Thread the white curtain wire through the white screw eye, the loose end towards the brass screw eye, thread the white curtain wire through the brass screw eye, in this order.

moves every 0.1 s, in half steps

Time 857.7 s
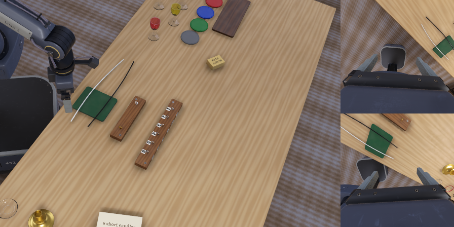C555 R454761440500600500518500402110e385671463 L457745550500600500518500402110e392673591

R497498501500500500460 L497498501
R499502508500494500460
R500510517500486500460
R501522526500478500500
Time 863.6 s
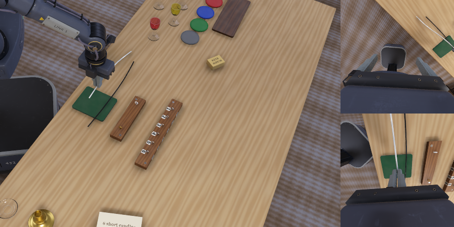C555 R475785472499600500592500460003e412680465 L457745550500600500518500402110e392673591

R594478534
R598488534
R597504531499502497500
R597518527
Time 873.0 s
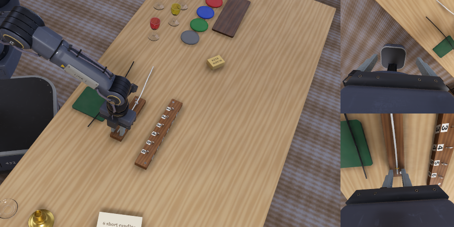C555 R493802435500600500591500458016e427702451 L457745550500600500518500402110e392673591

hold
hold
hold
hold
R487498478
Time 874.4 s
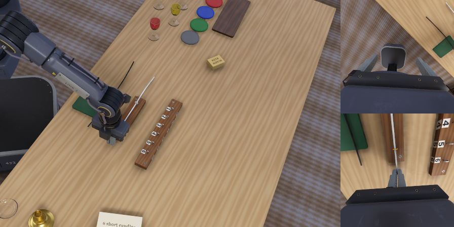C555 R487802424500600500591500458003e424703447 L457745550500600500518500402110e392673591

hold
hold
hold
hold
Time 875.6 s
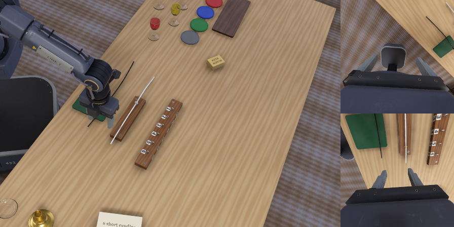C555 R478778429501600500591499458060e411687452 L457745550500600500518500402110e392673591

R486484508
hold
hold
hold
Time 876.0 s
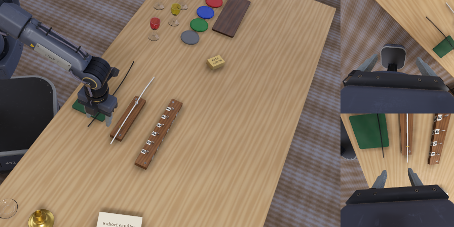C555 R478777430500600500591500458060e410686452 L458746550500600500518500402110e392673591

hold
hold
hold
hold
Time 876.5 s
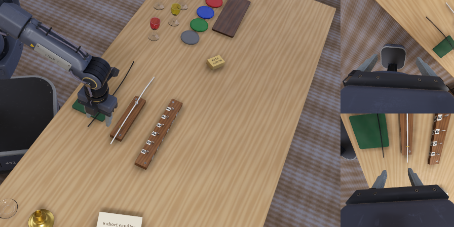C555 R478777430500600500591500458060e410686452 L457745550500600500518500402110e392673591

done
